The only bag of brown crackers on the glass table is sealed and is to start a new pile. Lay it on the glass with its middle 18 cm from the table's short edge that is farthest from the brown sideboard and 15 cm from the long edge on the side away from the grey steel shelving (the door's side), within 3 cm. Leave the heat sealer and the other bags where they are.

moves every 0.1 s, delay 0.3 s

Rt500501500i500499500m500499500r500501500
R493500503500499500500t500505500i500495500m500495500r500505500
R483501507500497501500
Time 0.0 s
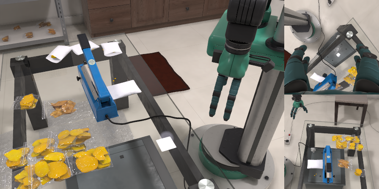C538 R556614393500600500457500410126t518426647i518574647m482574647r482426647e574491435

R471502512500496501500t500504500i500496500m500496500r500504500
R462502515501494501500t500503501i500495501m500495501r500505501
R454502518501493501500t500513503i500480504m500480504r500520504
R449502520501492502500t500504501i500493502m500493502r500507502
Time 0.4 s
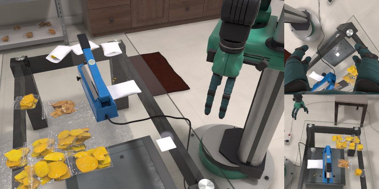C538 R551614395499600500459500409122t518431647i518569647m482569647r482431647e573491436

R447503521501492502500t500511502i500482502m500482502r500518502
R447503521501492502500t500493498i500511497m500511497r500489497
R447503521500492502500
R447502521500492503500
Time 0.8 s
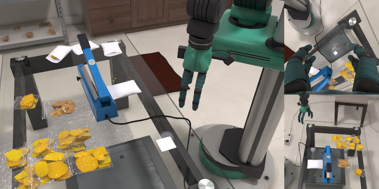C538 R532615403498600501469500405102t518439649i518557650m482557650r482443650e563493439

R447502521501492503500
R448503521501492502500
R446503521500492502500
R447503521500492502500
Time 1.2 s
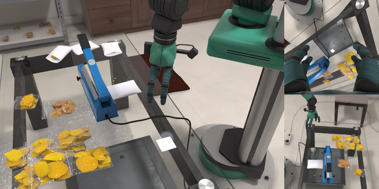C538 R509616411495600501480500402117t518433647i518566647m482566647r482434647e551496444

R448503521500492503500
R447503521500492503500
R446503521500492503500
R447503521501492502500
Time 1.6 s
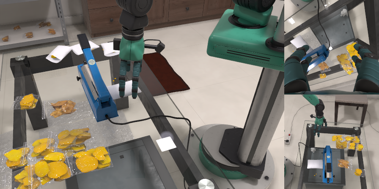C538 R487617420493600500492500400118t518433647i518567647m482567647r482433647e539502448

R448504521501492502500
R447506521500492502500
R447509521500492503500
R448513521500492503500
